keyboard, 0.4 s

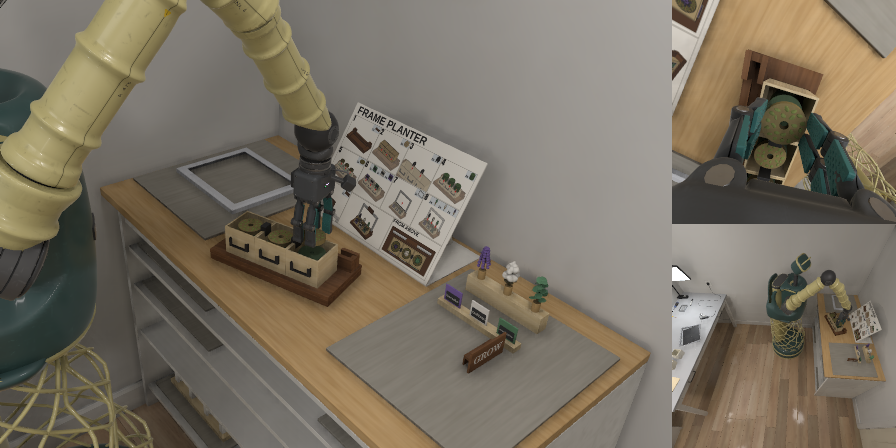R -16 775 1223, -1 100 0, -52 -1 -86, 53. Base. Camera 915, 2 53 85, 100 -4 0

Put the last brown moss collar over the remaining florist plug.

> a1 f5 w1 x9
